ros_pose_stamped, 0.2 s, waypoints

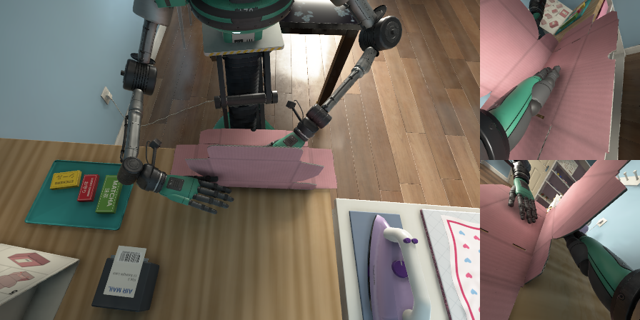R 542 -183 842, 11 33 -94, 27 90 35, 29, tips 53 105 75, 26 144 97, 4 153 102, -18 145 97, -39 121 88. L 405 67 761, 13 -23 -96, -48 84 -27, 31, tips 55 -104 75, 27 -145 95, 5 -155 100, -17 -146 97, -40 -121 88. Base. Camera 810 -83 1551, -47 3 -88, 10 99 -2
right_pose: {position: {x: 0.5417, y: -0.1829, z: 0.8420}, orientation: {x: 0.143, y: 0.974, z: 0.175, w: 0.029}}
right_gripper: {position: 0.0287}
right_thumb: {thumb_x: 0.0528, thumb_y: 0.1048, thumb_z: 0.0746}
right_index: {index_x: 0.0263, index_y: 0.1437, index_z: 0.0965}
right_middle: {middle_x: 0.0039, middle_y: 0.1533, middle_z: 0.1018}
right_ring: {ring_x: -0.0176, ring_y: 0.1445, ring_z: 0.0974}
right_little: {little_x: -0.0394, little_y: 0.1206, little_z: 0.0882}
left_pose: {position: {x: 0.4049, y: 0.0675, z: 0.7605}, orientation: {x: -0.256, y: 0.957, z: -0.129, w: 0.034}}
left_gripper: {position: 0.0314}
left_thumb: {thumb_x: 0.0553, thumb_y: -0.1036, thumb_z: 0.0746}
left_index: {index_x: 0.0270, index_y: -0.1448, index_z: 0.0953}
left_middle: {middle_x: 0.0047, middle_y: -0.1552, middle_z: 0.0998}
left_ring: {ring_x: -0.0174, ring_y: -0.1456, ring_z: 0.0968}
left_little: {little_x: -0.0396, little_y: -0.1209, little_z: 0.0878}
base: {forward: 0.0000, left: 0.0000, turn_left: 0.000}

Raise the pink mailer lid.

right_pose: {position: {x: 0.5098, y: -0.1778, z: 0.8457}, orientation: {x: 0.142, y: 0.973, z: 0.177, w: 0.027}}
right_gripper: {position: 0.0296}
right_thumb: {thumb_x: 0.0585, thumb_y: 0.1037, thumb_z: 0.0729}
right_index: {index_x: 0.0262, index_y: 0.1437, index_z: 0.0965}
right_middle: {middle_x: 0.0039, middle_y: 0.1531, middle_z: 0.1020}
right_ring: {ring_x: -0.0173, ring_y: 0.1444, ring_z: 0.0981}
right_little: {little_x: -0.0400, little_y: 0.1229, little_z: 0.0851}
left_pose: {position: {x: 0.4018, y: 0.0701, z: 0.7508}, orientation: {x: -0.257, y: 0.960, z: -0.106, w: 0.021}}
left_gripper: {position: 0.0164}
left_index: {index_x: 0.0270, index_y: -0.1435, index_z: 0.0967}
left_middle: {middle_x: 0.0036, middle_y: -0.1427, middle_z: 0.1121}
left_ring: {ring_x: -0.0166, ring_y: -0.1409, ring_z: 0.1019}
left_little: {little_x: -0.0402, little_y: -0.1228, little_z: 0.0841}
base: {forward: 0.0000, left: -0.0002, turn_left: 0.000}
